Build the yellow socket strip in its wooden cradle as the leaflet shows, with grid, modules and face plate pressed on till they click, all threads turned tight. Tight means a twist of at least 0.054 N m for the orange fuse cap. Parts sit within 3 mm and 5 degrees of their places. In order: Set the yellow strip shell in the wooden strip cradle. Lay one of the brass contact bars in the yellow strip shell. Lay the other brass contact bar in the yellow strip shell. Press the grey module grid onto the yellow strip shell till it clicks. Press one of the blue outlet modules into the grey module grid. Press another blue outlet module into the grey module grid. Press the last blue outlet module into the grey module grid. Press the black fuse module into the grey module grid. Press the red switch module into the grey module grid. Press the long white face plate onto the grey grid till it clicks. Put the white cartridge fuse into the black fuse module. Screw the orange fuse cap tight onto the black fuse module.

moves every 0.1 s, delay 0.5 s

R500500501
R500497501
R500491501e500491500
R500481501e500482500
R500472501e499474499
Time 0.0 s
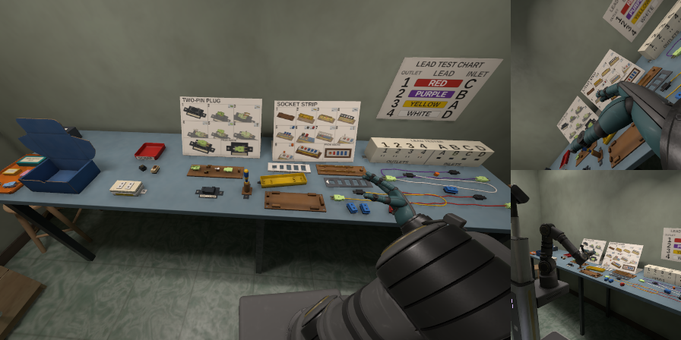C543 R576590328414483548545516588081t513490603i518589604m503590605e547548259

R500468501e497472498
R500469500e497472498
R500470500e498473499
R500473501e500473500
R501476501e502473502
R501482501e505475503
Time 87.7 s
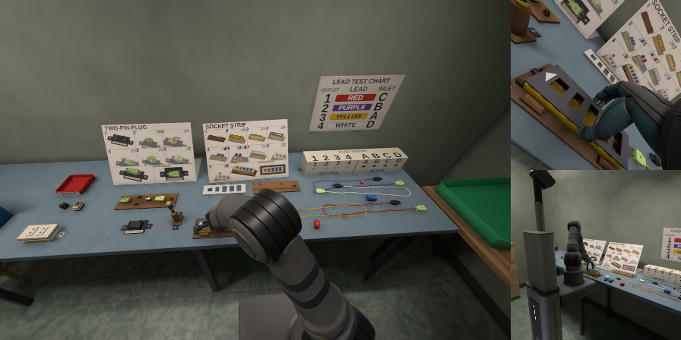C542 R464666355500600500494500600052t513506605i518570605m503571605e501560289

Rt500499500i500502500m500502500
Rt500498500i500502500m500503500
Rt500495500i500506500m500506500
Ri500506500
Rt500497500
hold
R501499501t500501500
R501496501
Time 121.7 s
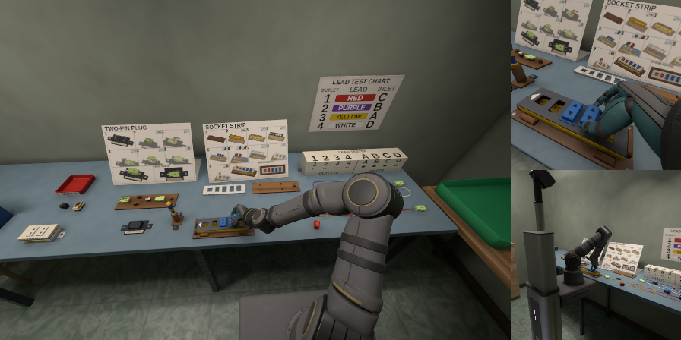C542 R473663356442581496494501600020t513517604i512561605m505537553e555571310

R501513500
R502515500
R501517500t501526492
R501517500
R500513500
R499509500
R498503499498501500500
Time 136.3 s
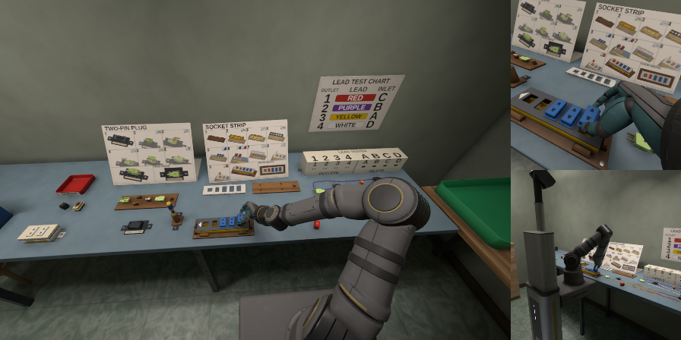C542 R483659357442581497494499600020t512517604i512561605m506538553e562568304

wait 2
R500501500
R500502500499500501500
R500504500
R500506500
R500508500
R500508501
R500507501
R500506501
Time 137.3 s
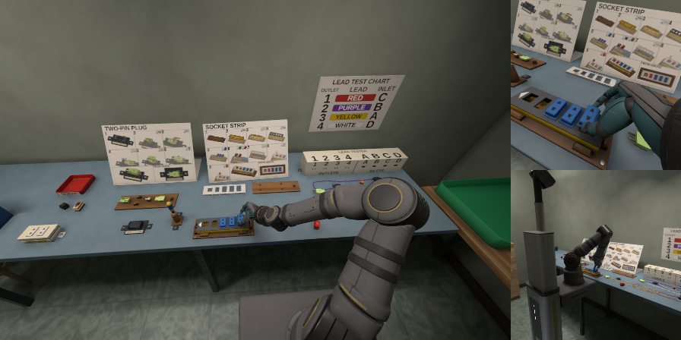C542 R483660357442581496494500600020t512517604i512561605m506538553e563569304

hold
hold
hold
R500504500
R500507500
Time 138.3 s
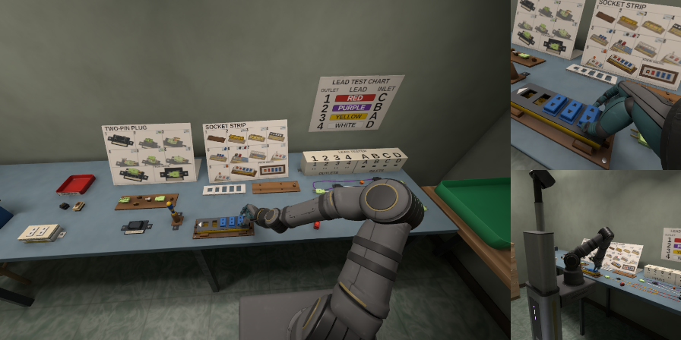C542 R489668359441581496494500600020t513517604i512561605m506538553e570577308

R499507500
R498502500
R497499499
R497498499
hold
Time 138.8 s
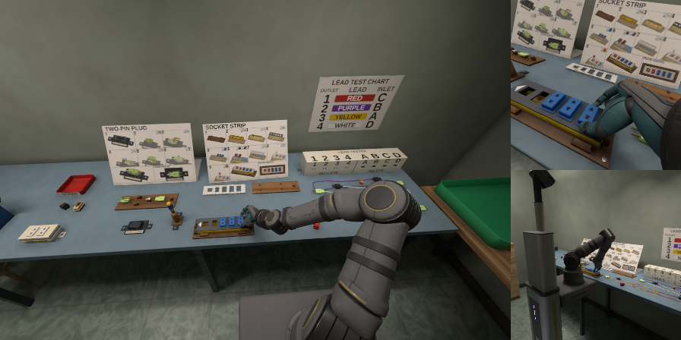C542 R489670359441581497493499600021t515515604i513559604m506538553e571580310

R499500500
hold
hold
Rt501514497i502487497
Rt500501500i500499500
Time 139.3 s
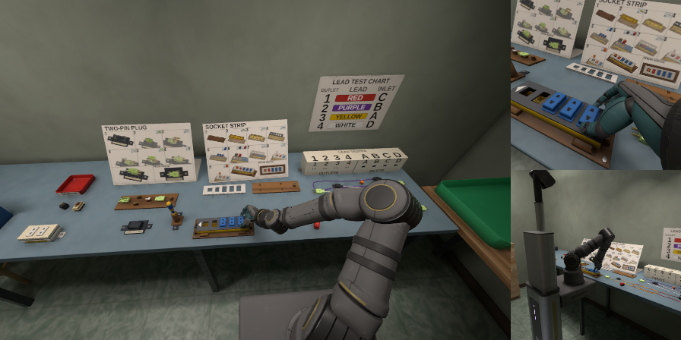C542 R483664357441581496494500600021t513516604i512560605m506538553e564573307

Rt500499500i500501500
Rt500499500i500501500
Rt500498500i500502500
Rt500498500i500502500
Rt500494500i500507500m500499503
Rt500496500i501506500m500500505
Rm500500505
Rm500500505
R501498500t500501500m500499504
R503496500m500499504
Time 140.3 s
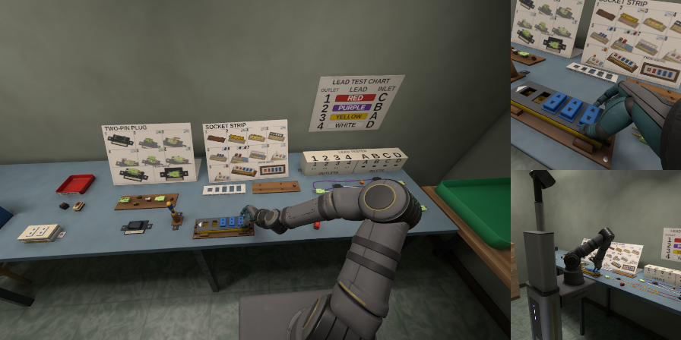C542 R482665357441581496494501600026t513512604i512564605m506538553e564573307

R507491501
R510486501
R512485501
R510486501
R507491501
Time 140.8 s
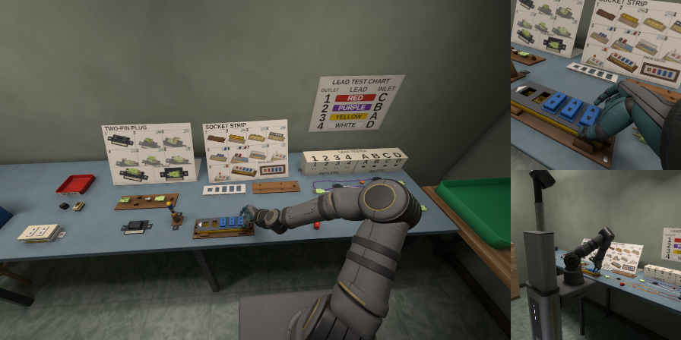C542 R483664357441581496494501600031t512509604i513569605m506537560e564573307

hold
R502498500
R501499500
hold
hold
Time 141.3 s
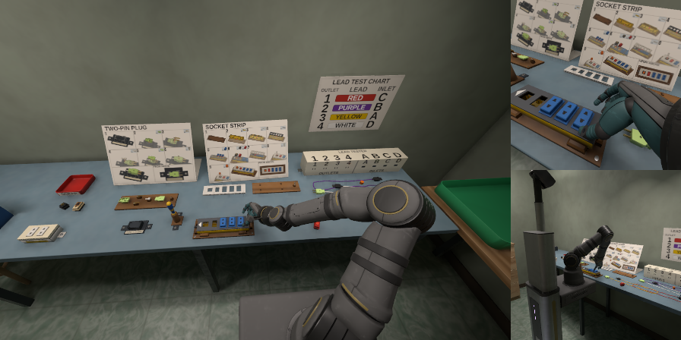C542 R486659357441581496494501600030t513510604i513569605m505536562e565569302

R497493501500501500500t500505500i500495500
R493485503
R487472504500503500500t500501500i500498500
R481461506500504500500t501510499i501491499m500500499
R475454508500506500500t500501500i500498500m499500500
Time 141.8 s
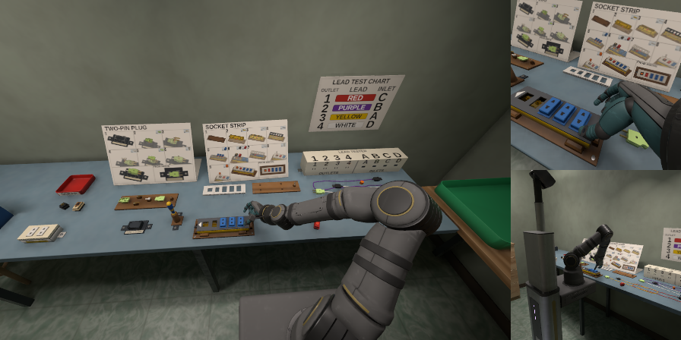C542 R487658357441581496494501600030t513510604i513569605m505536562e566568301

R468455509500507500500t501511499i501489499m500500499
R460464512500509500500t500498501i500502501m500500501
R452475514500510500500
R444485517501512500500i499505501e437495499
R440491518501513500500
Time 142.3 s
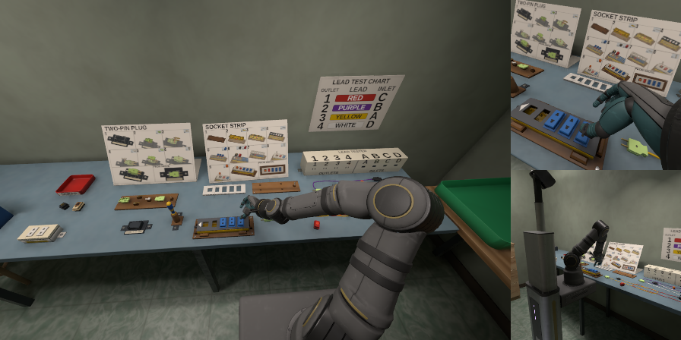C542 R480645359441581499499501600019t513517604i513561605m505536562e556558296

R437496518501514500500
R437499518501514500500
R437501517500514499500
R438502517500514499500
R439502516500513499500
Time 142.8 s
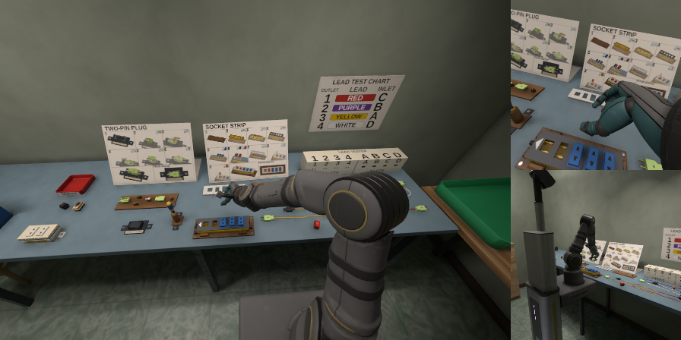C542 R462637365442581507513501599021t513516605i513563606m505536563e531552292

R443502515500512500500
R455502512500510500500
R468501509500508500500
R482500505
R492500503
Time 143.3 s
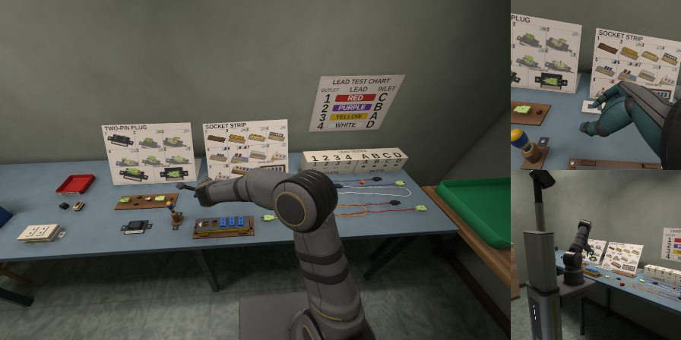C542 R436636373445581519532500595021t513516605i513563606m505536563e514562302

hold
hold
hold
hold
hold
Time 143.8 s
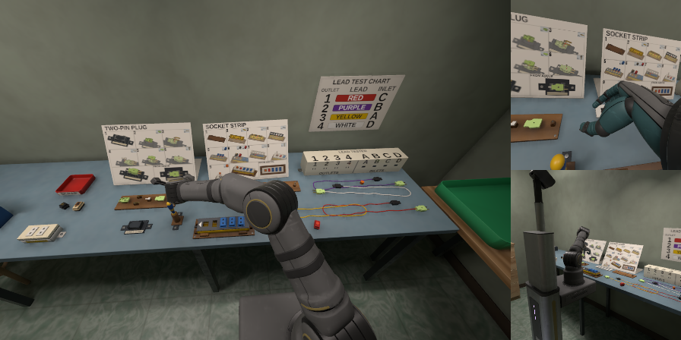C542 R423637377447581524541500591021t513516605i513563606m505536563e504572306

R502499500
R502498500
hold
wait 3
B500504500
B501511500
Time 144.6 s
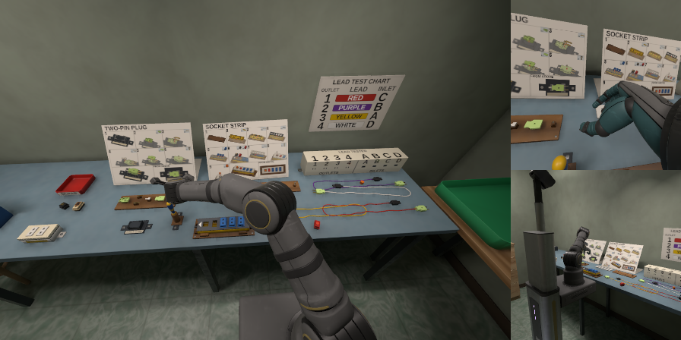C542 R423637377447581524541500591021t513516605i513563606m505536563e504572306

B502520500
B502527500
B503535500
B504542500
B504549500
B504555500
B505560501
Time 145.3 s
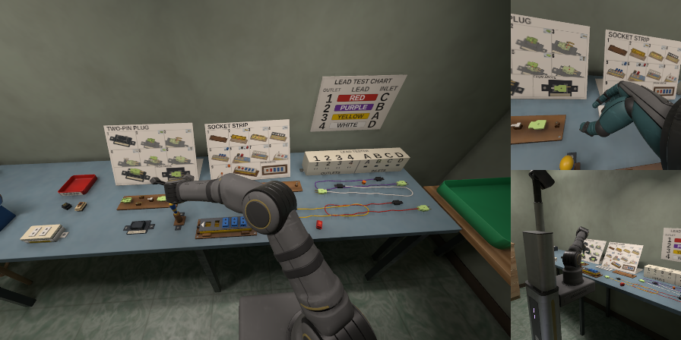C542 R424641377447581524540500591021t513516605i513563606m505536563e503577306

B505565501
B506568500
B506571500
B506573500
B506575500
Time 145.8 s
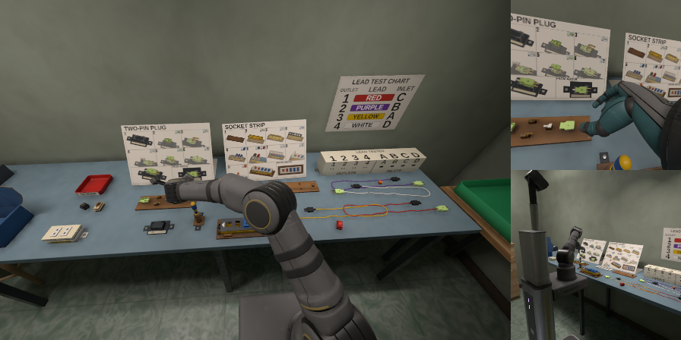C543 R420641376447581524540500592021t513516605i513563606m505536563e498577306

B506575500
B506573501
B506571501
B506569500
B505566500
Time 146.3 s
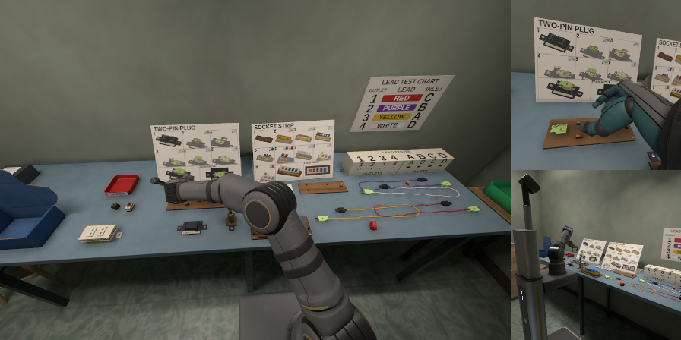C543 R418642376447581524540500591021t513516605i513563606m505536563e495578306

B505561500
B505556500
B504550500
B503544500
B503536500
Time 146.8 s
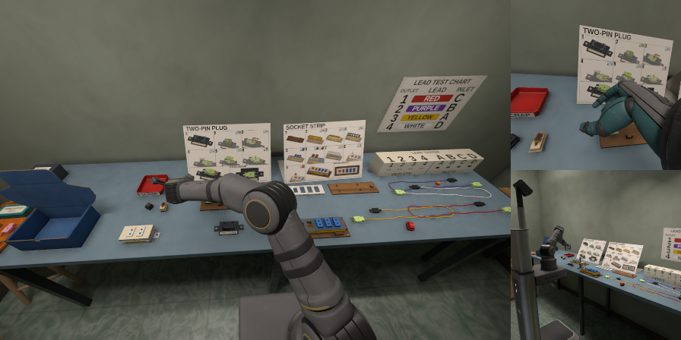C543 R416643378447581523540500592021t513516605i513563606m505536563e494579308

B503529500
B502521501
B501513501
hold
hold
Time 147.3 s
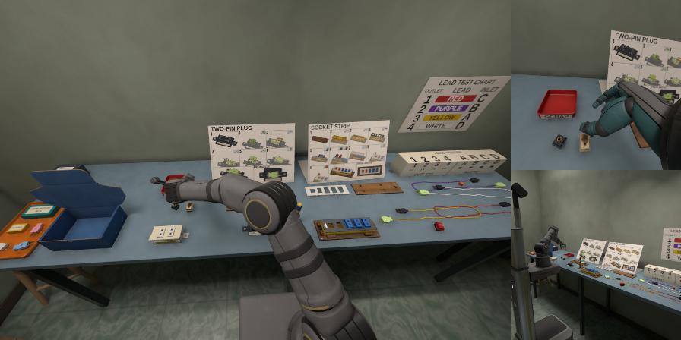C543 R424641377447581524541500591021t513516605i513563606m505536563e505576306

B500500500
hold
hold
hold
hold
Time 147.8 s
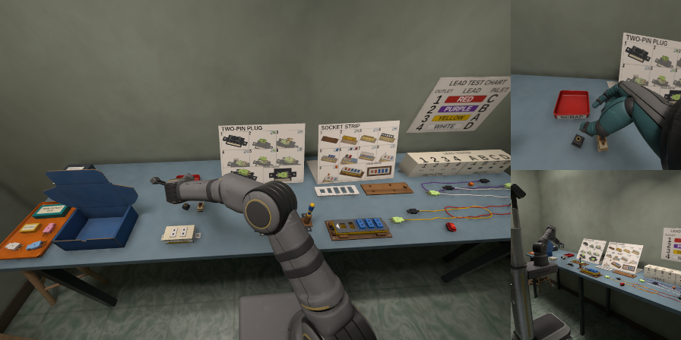C543 R429641381446581523539500592021t513516605i513563606m505536563e511576311

R501508500
R501518501
R501535501500499500500
R501547501
R500555501500498500500
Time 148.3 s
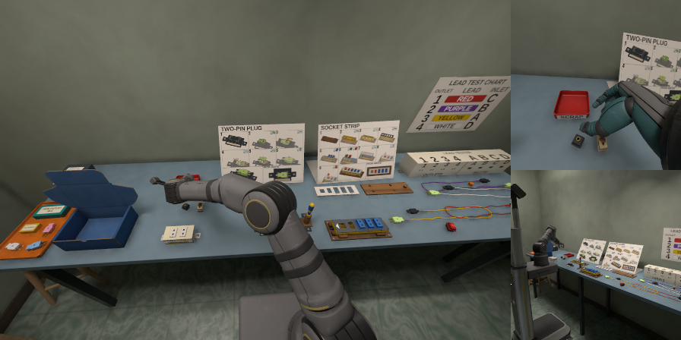C543 R425642376447581524540500591021t513516605i513563606m505536563e507577306

R499556501
R496550503
R492541504500499500500
R490531505
R490522505
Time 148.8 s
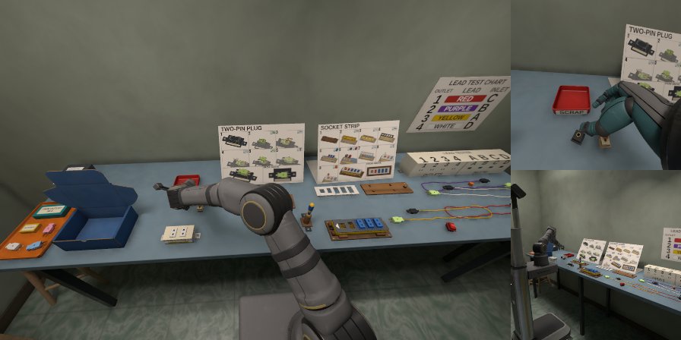C543 R425653377447581523540500592021t513516605i513563606m505536563e503583308

R492514504
R495509502
hold
R499501501
hold
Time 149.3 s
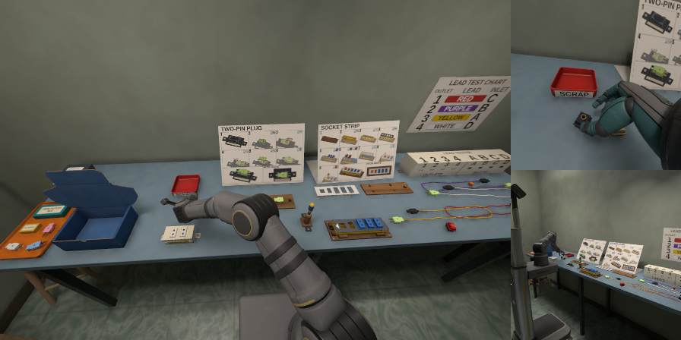C543 R422672378447582522538500592021t513516605i513563606m505536563e498595310

hold
hold
hold
hold
hold
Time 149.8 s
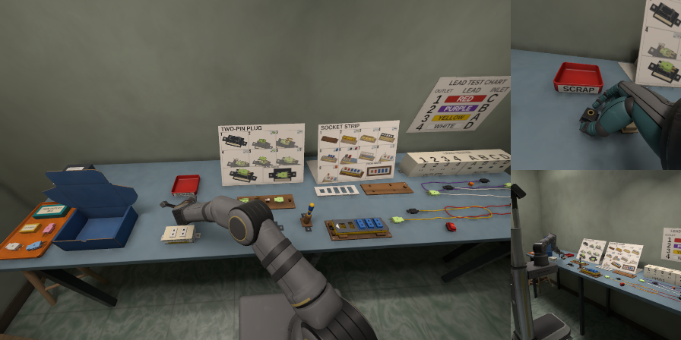C543 R420675379447582522538500592021t513516605i513563606m505536563e497598310

Rt500508500i500494500
hold
Rt500508500i500494500
Rt500506500i500494500
Rt499506500i500494500
Rt499502499i500497499
Rt501511497i502490497m500500499
Rt502519493i503481493m500500497
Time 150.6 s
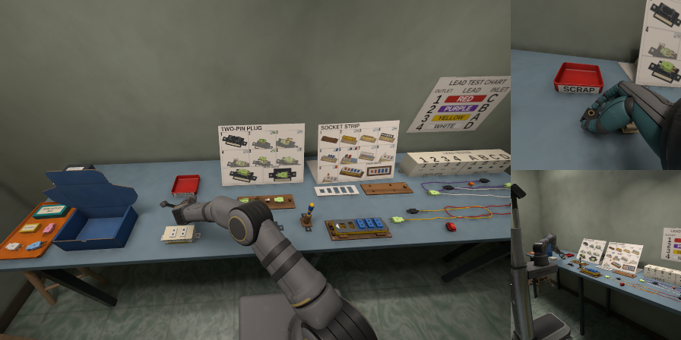C543 R420675379447581522538500592012t513523605i513558606m505536563e497598310

Rt503526489i504476490
Rt503524490m500500497
Rt503524490i504476490m500500497
Ri500475489
Rm500500497
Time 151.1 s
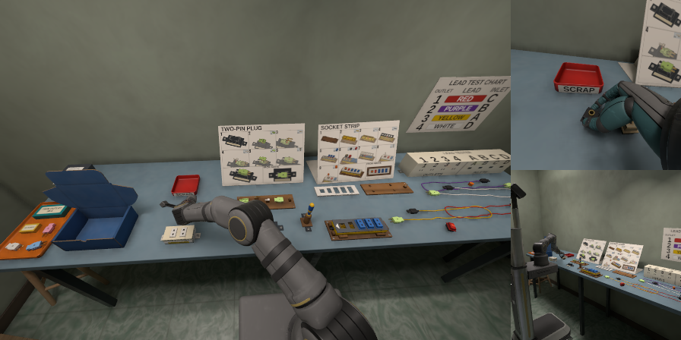C543 R420675379447582522538500592007t513526605i513555605m505537561e497598310

hold
hold
Rt505523490i500475489m500500498
R501499500
R501495500t507523490m500500498
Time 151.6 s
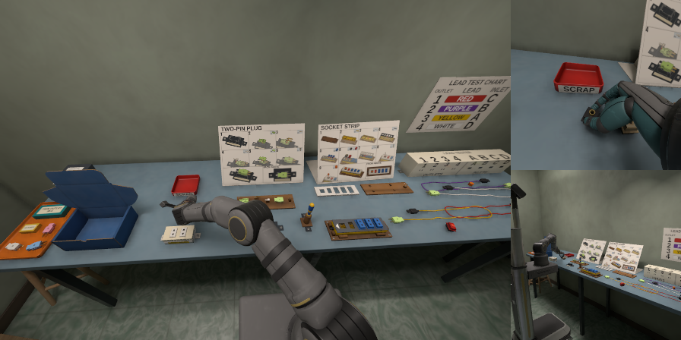C543 R420675379447581522538500592006t512527604i516555606m505537557e497598310

R501490500
R504478499
R509467499i503476490m500501499
R516454498500499500500
R523446497500498500500
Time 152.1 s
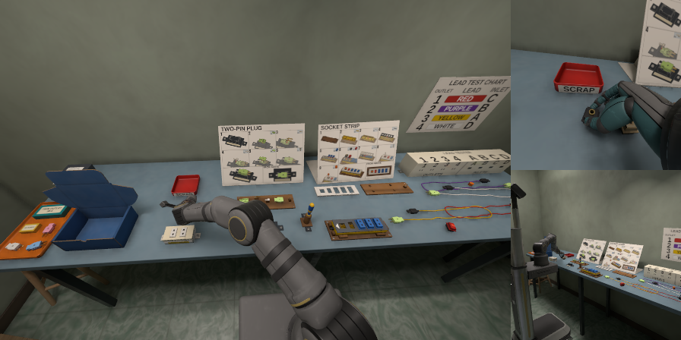C543 R420675379447582522538500592007t513527604i514555605m505537555e497598310

R528441496t502523491i498475489
R531439495499497500500
R533441495499497500500t506523491i497474489
R536445494499497500500
R544457493500497500500t506524490i501475489
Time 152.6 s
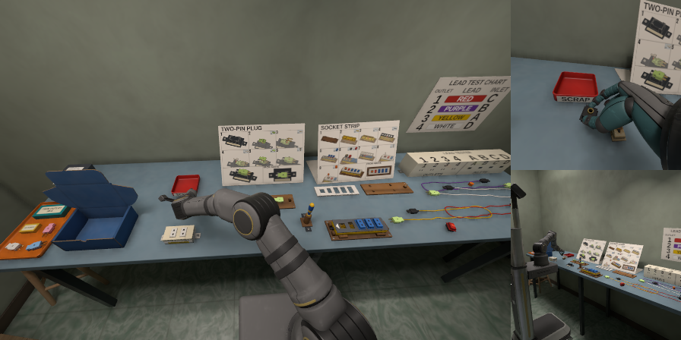C543 R424661378446581522537499593006t514527604i521555606m505538553e502587309

R553470492500496500500i502476490
R561484491500495500500
R566493490500495500500
R569498490500495500500i498475488
R570500489499494500500
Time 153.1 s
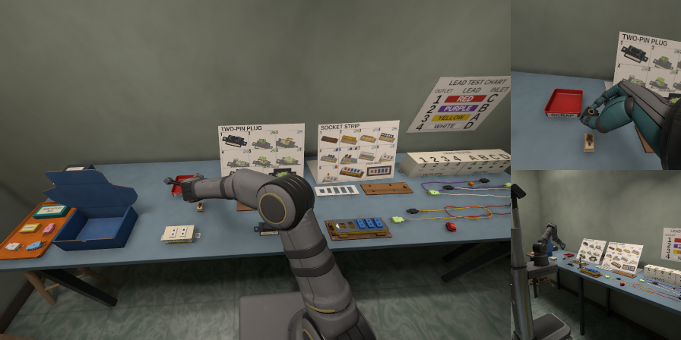C543 R438638376445581520534500594007t517526605i514554606m505538553e516568303

R567500490499495500500
R564501490499495500500i502477490
R557502491499496499500
R549503491499496499500
R543503492499496499500
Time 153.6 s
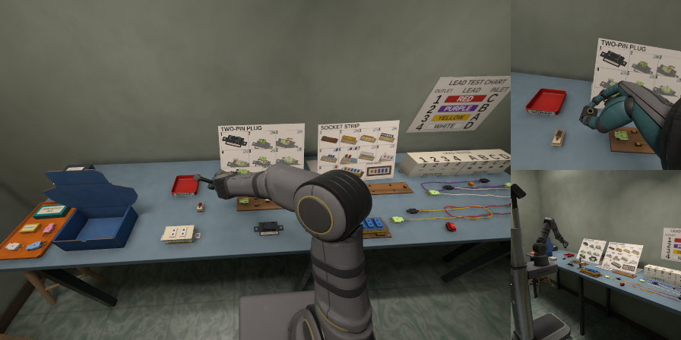C543 R466634372443581516526499597007t517526605i514554605m505538553e530555289

R542502494500497500500t499524490i504478491
R547500494500496500500
R553499493500496500500
R561497492500495500500t498524491i502477490
R566497491501495501500
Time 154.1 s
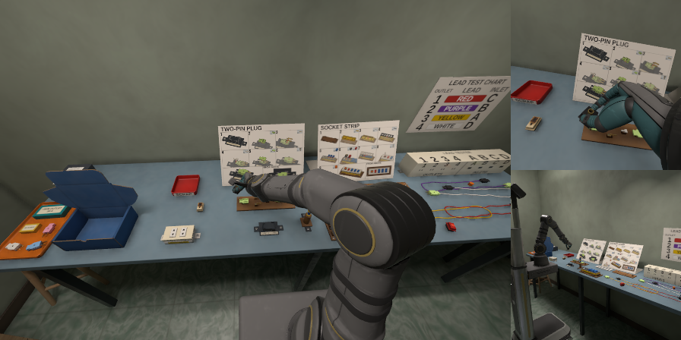C543 R486635368443582512521500598007t519526604i513553605m505538553e540552281

R569498490501495501500
R570499490500495501500e545516472
R570500490500495500500e538517472
R571500490500495500500
R570500490500495500500t498524490
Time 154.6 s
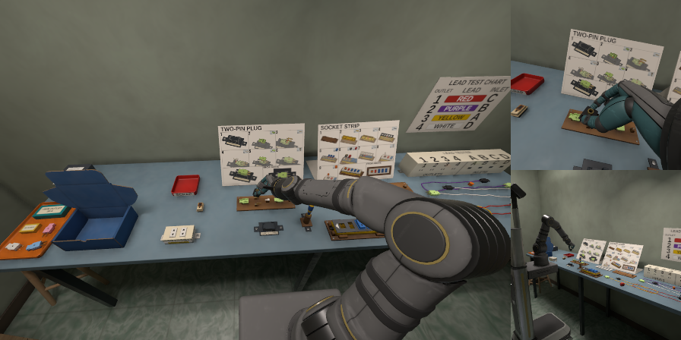C543 R507635365443582508514500599007t517526605i512554605m505538553e558554275

R570500490500494499500
R569500489499494499500
R569501489499494500500
R568502490499495500500
R565504490500495500500
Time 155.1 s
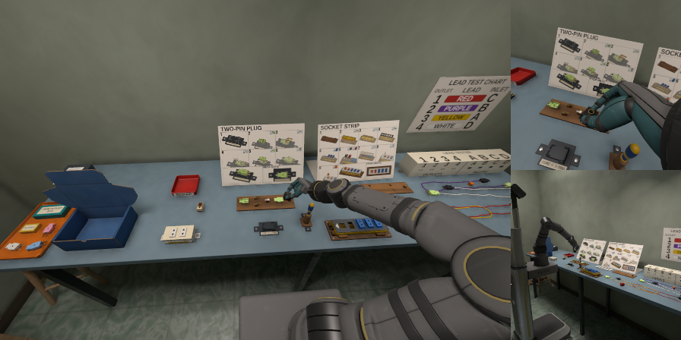C543 R535634360442581505507499600007t517526605i513554605m505538553e575561264

R557511492500496500500
R546520493500496500500
R535530495
R527537496499498499500
R523541497499498499500
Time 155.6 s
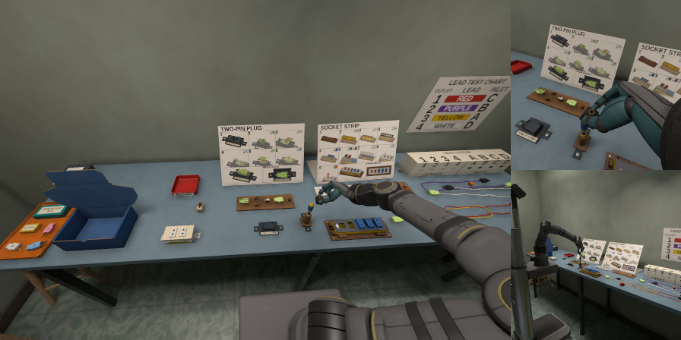C543 R563635356442581500499500600007t516526605i513554605m505538553e583568258

R521542497t499524490
R521542497500498500500
R520540497
R517534498
R512526499500499499500
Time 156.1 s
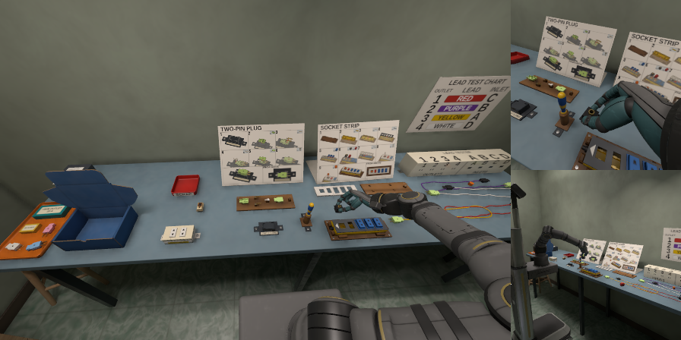C543 R579646353442581497495500600007t515526605i513554605m505538553e591578260

R507516499
R503509500
R501503500
hold
hold
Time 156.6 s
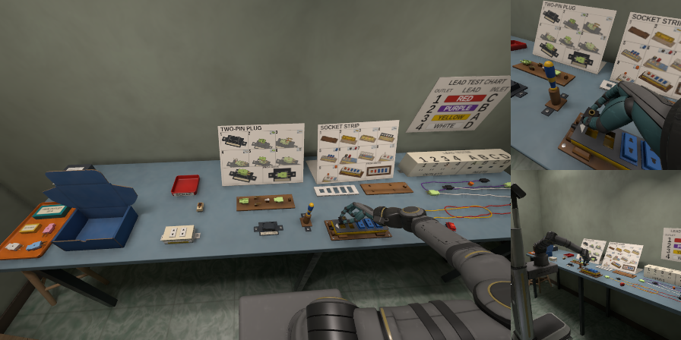C543 R586661352441581496493500600007t513526604i513554605m505538553e596588263

hold
hold
hold
R499499501
hold
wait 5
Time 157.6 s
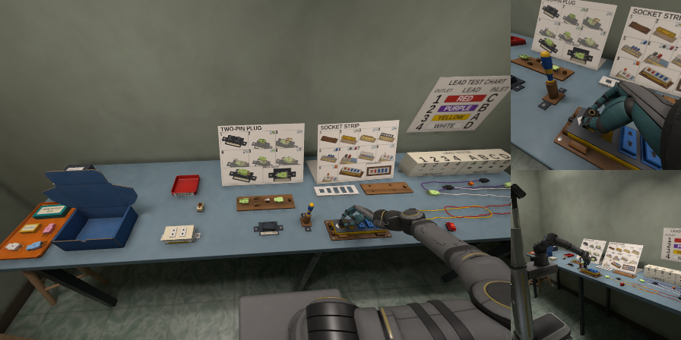C543 R587664352442581496492500600007t513526604i513554605m505538553e597589263

R500501500500501500500
R501503500500501499500
R501505499500502499500
R501507499500502498500
R501508499
R500508500
R500507500
R500506500
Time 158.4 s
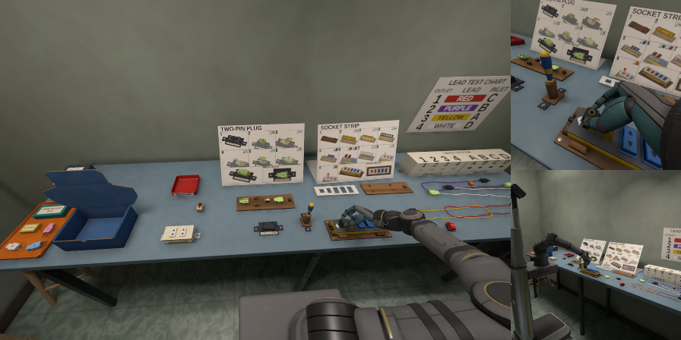C543 R587664352443582496493500600007t512526604i513554605m505538553e597589263

hold
hold
hold
hold
R500504501
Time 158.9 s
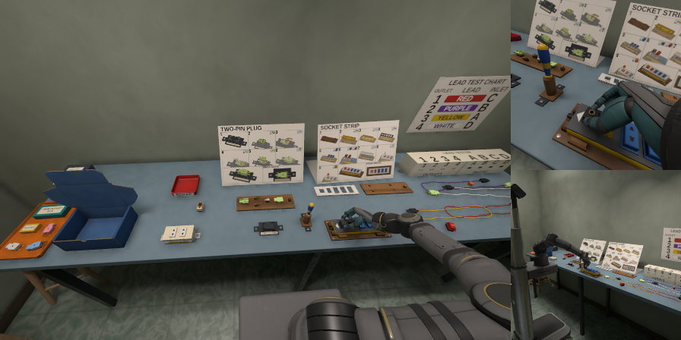C543 R588667352443582497495500600007t513526604i513554605m505538553e597590263

R500507501
R501511501
R501514500
R501516500
R501516500
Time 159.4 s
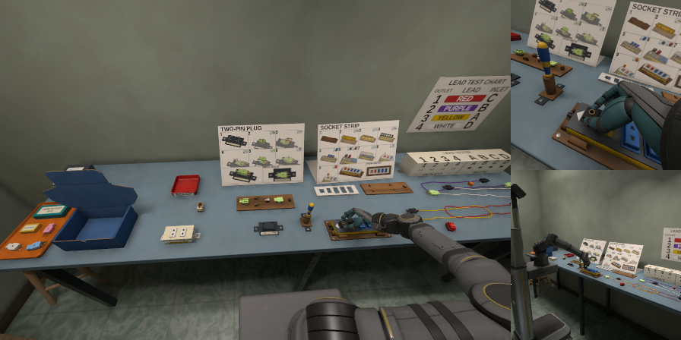C543 R588667352443582497495500600007t513526604i513554605m505538553e598591263

R501513500
R500509500t499524491
R498503500
R498499500
R498498500
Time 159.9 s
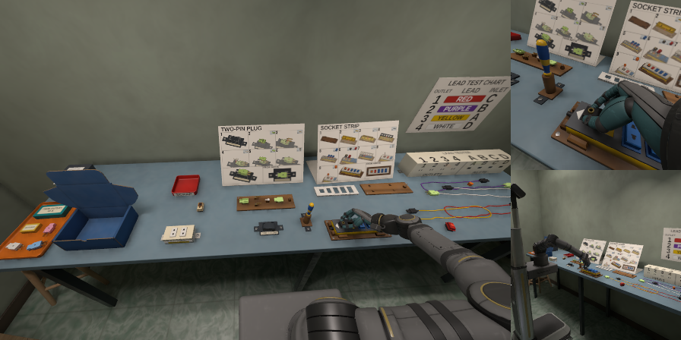C543 R588669352443582498495499600007t516527604i514555605m505538553e598592264

hold
hold
hold
Rt501513496i502488496
Rt501500500i500499500
